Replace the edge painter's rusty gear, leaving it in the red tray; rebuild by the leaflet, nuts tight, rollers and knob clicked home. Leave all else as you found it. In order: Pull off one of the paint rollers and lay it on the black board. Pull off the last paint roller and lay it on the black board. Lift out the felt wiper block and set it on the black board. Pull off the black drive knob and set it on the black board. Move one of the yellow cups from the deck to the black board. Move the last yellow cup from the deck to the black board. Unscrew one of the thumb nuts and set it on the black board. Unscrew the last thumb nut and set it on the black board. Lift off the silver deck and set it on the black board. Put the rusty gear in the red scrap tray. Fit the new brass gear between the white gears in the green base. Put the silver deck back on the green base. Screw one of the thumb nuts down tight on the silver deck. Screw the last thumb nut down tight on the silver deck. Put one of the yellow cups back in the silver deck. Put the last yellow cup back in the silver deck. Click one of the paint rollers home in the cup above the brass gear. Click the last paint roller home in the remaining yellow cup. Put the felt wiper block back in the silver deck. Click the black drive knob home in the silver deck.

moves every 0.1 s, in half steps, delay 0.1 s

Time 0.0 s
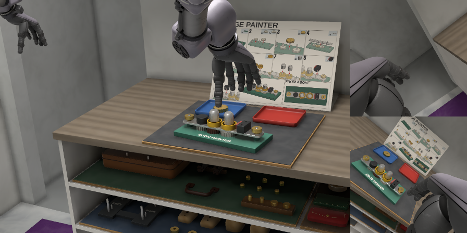C521 R526589525500600500545500589096t515488623i526605624m505606625r484606622l460602603e504498435 L367589691500600500455500411096t515512623i526395624m505394625r484394622l460398603e341540590

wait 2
Rr501490501l500498501
Rr504458494l505476507
Rr505437467l511447495
Rr503451447l512441467
Rr501480455l507464454
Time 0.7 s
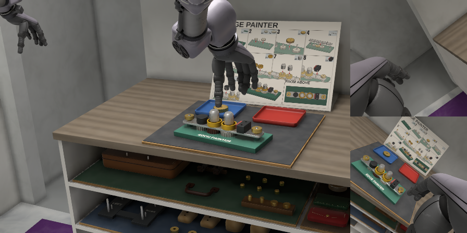C521 R526589525500600500545500589096t515488623i526605624m505606625r489548601l469558605e504498435 L367589691500600500455500411096t515512623i526395624m505394625r484394622l460398603e341540590

Rl501491467
Rr500500493l499502486
Rr500500498l500501494
B501499505
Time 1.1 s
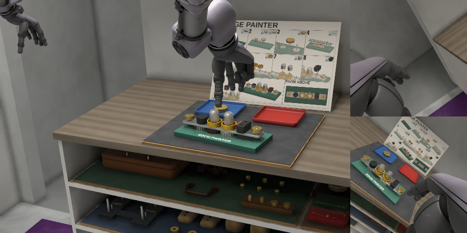C521 R526589525500600500545500589096t515488623i526605624m505606625r489540567l473538563e504498435 L367589691500600500455500411096t515512623i526395624m505394625r484394622l460398603e341540590

B502495518
B505490536
B507485552
B509482564
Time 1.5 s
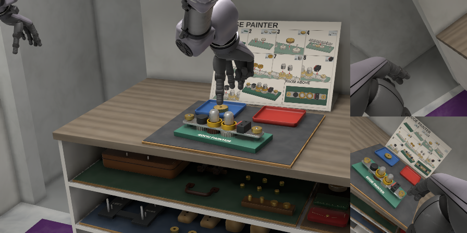C521 R528589534500600500539500592096t515488623i526605624m505606625r489540566l473537560e514498445 L358589688500600500461500408096t515512623i526395624m505394625r484394622l460398603e338540585

B510481568
B510481570
B509482563
B507485552
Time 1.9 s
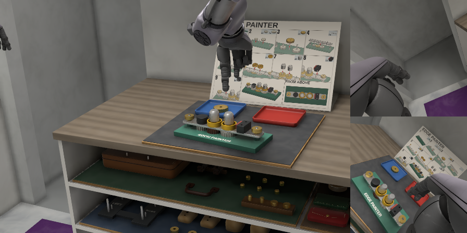C521 R530588560500600500520500598096t515488623i526605624m505606625r489540566l473537560e533498469 L333589679500600500480500402096t515512623i526395624m505394625r484394622l460398603e333540573

B505489537
B503495520
hold
hold
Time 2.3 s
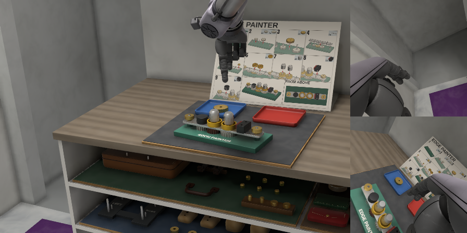C521 R529588572500600500511500599096t515488623i526605624m505606625r489540566l473537560e539498479 L322589672500600500489500401096t515512623i526395624m505394625r484394622l460398603e332540568

hold
hold
hold
hold
R500502500e500502500
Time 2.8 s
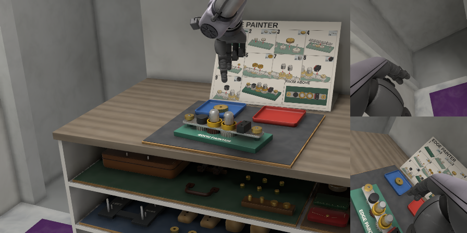C521 R529589572500600500511500599096t515488623i526605624m505606625r489540566l473537560e539498479 L322589672500600500489500401096t515512623i526395624m505394625r484394622l460398603e332540569

R500510500e500510500 L500498500e498508499
R500518500e500518500 Le494518500
R500526500e502526501 Le494526500
R500532500e502532501 Le492530499
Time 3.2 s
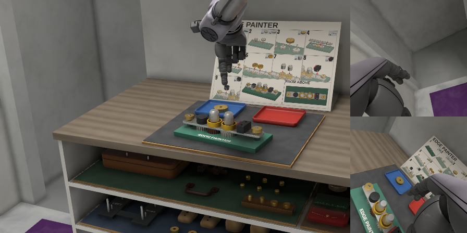C521 R529591572500600500511500599096t515488623i526605624m505606625r489540566l473537560e539500479 L322588672500600500489500401096t515512623i526395624m505394625r484394622l460398603e332542569

R500538500e502538501 Le491534501
R500540500e500540500 Le490536503
R500540500e502540501 Le490534503
R500538500e502538501 Le492534503
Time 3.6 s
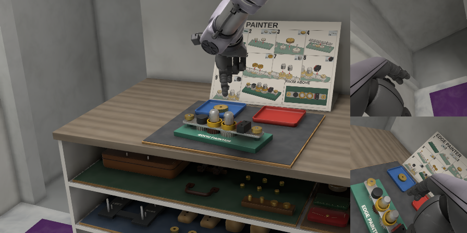C521 R529599571500600500511500599096t515488623i526605624m505606625r489540566l473537560e539507479 L322589672500600500489500401096t515512623i526395624m505394625r484394622l460398603e330549569

R500534500e502534501 L500500500e492530503
R499526502e500528500 Le494524504
R500518500e500520500 L500502500
R500510500e500512500
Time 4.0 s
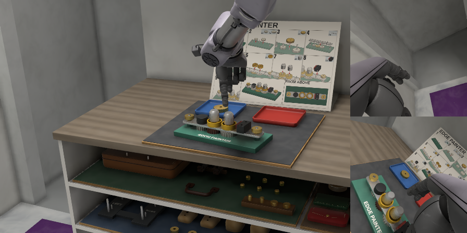C521 R529605572500600500511500599096t515488623i526605624m505606625r489540566l473537560e539514479 L322588672500600500489500401096t515512623i526395624m505394625r484394622l460398603e328555569

Re500504500
R500502500
hold
hold
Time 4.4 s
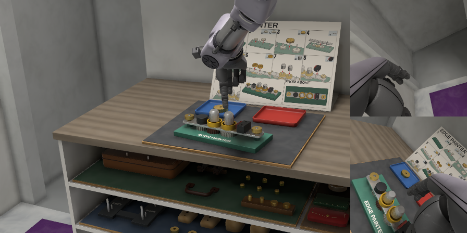C521 R529606572500600500511500599096t515488623i526605624m505606625r489540566l473537560e539516479 L322589672500600500489500401096t515512623i526395624m505394625r484394622l460398603e328556569

hold
R499498502500504500500t500503501i500497501m500497500
R498496506500508500500t500507501i499493501m500493500 L500500500
R496494511500512500500t500509501i499491501m500490500
R493494519500514500500t500510500i499491500m500489500
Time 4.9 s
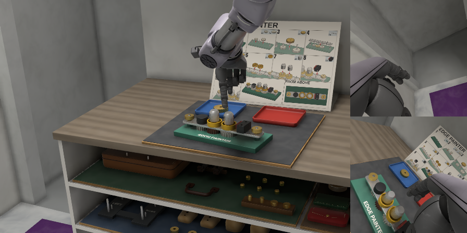C521 R528606572500600500515500599092t515493624i525599626m505601625r489540566l473537560e537519478 L322589672500600500489500401096t515512623i526395624m505394625r484394622l460398603e328556569

R491498524500516500500t500510500i499491500m500490500
R487500529500516500500t500510500i499490500m500490500
R487500529500514500500t500511500i499490500m500490500
R488500530500514500500t500506500i499491500m500495500
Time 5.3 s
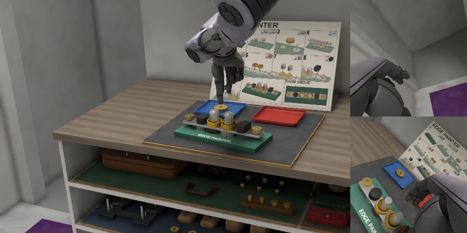C521 R527605577500600500525500597070t515504624i524589626m505589625r489540566l473537560e529530476 L322589672500600500489500401096t515512623i526395624m505394625r484394622l460398603e328556569

R488504530501516498500t500505500i500497500m500495500
R488506530501516498500t500501500m500499500
R487508529500516500500t500508499i500497499m500495499r500500499l500500499
R489508528500516500500t500501500i500499500m500499500l500500499
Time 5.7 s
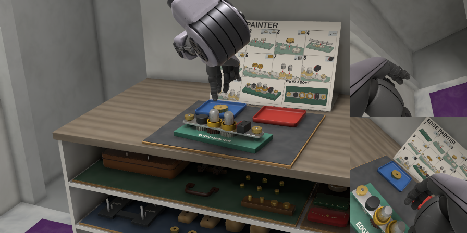C521 R524606583500600500535500594056t515511624i524582626m505582625r489540566l473537560e516545478 L322589672500600500489500401096t515512623i526395624m505394625r484394622l460398603e328556569

R490512526500516500500t500504500i500498500m500498500
R490516526500516500500t500499500i500501500l500500501
R491518522500514500500t500499500i500500499r500500501
R493520517501514498500i500501500
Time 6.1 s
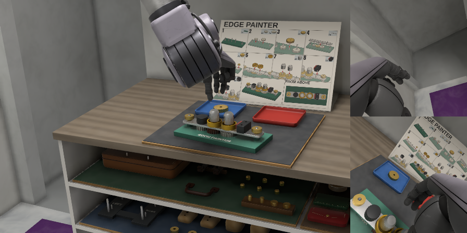C521 R522609589500600500547500588050t515515624i523580625m505580625r489540565l473537559e501559486 L322589672500600500489500401096t515512623i526395624m505394625r484394622l460398603e328556569

R496518509501514498500i500500501
R498516506500514500500
R499512502500512500500i500499500
R499506502500510500500
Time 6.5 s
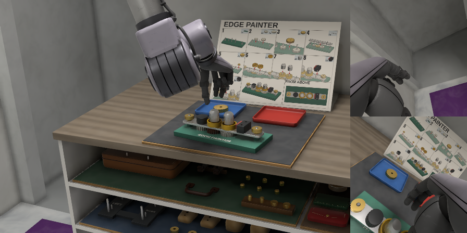C521 R521612591500600500555500583051t515514624i523580626m505580625r489540566l473538560e495562489 L322589672500600500489500401096t515512623i526395624m505394625r484394622l460398603e328556569

hold
hold
hold
hold
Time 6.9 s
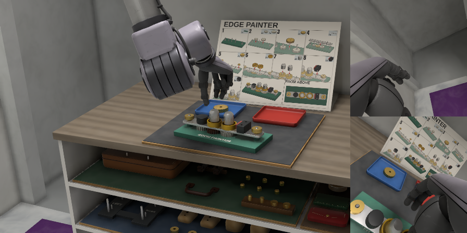C521 R521613591500600500558500582051t515514624i523580626m505580625r489540566l473538560e493563490 L322589672500600500489500401096t515512623i526395624m505394625r484394622l460398603e328556569

R500512496t500502500i500498500m500499500
R500526494t500505500i500495500m500495500
R500542496
R500548500t500504500i499495500m500495500
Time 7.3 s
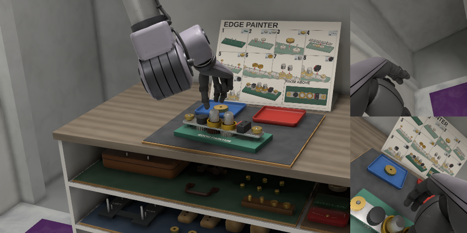C521 R521618590500600500558500582043t515517624i523576626m505576625r489540566l473538560e492564490 L322589672500600500489500401096t515512623i526395624m505394625r484394622l460398603e328556569

R499544502t500504500i500496500m500496500
R500534500i500495500m500495500
R501520498t500503500i499494500m500495500
R500510500t500504500i499494500m500495500
